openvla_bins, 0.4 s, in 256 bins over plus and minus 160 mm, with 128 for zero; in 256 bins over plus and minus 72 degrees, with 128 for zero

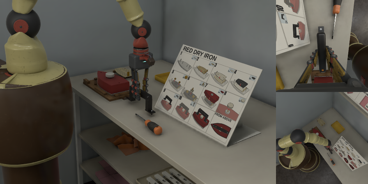R 11 7 1687, -1 93 37, -84 20 -50, 26. Base. Camera 701, 1 -93 -37

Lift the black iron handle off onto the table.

128 131 129 128 128 128 1 128 128 128
